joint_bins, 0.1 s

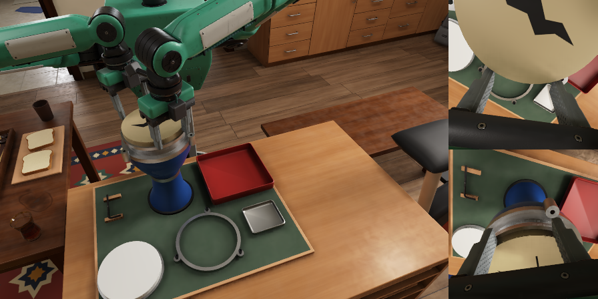R joints 111 38 -84 125 -69 92 -122, 416 -84 301, 7 5 -100, -51 86 1, 68. L joints 127 11 -114 88 -48 79 95, 553 -3 302, -7 -4 -100, -51 86 0, 68. Torso joints 563. Base. Camera 1113 7 753, -72 14 -68, 23 97 -4

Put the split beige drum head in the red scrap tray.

128 128 128 128 128 128 128 155 128 128 128 127 128 128 128 155 128 128 128 128
